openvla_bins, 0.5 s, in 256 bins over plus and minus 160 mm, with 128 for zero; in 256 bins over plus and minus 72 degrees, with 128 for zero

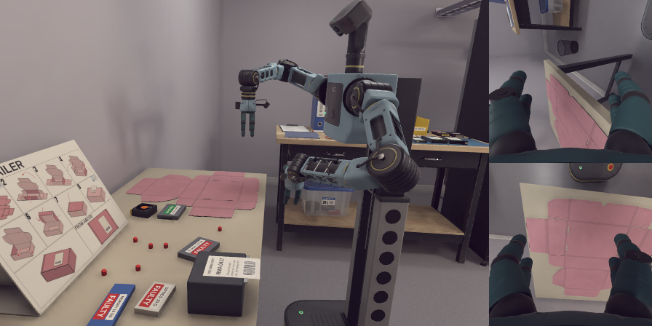R 12 -137 1417, -3 97 25, 2 25 -97, 112, tips 19 -66 131, 19 66 131, -19 66 131, -19 -66 131. L 170 80 1230, -2 30 95, -2 95 -30, 112, tips 19 66 131, 19 -66 131, -19 -66 131, -19 66 131. Base. Camera 464, 3 -97 -25

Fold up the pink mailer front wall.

128 128 128 128 128 128 255 128 128 128 128 128 128 128 128 128 128 128 128 128 128 128 128 128 128 255 128 128 128 128 128 128 128 128 128 128 128 128 156 74 133
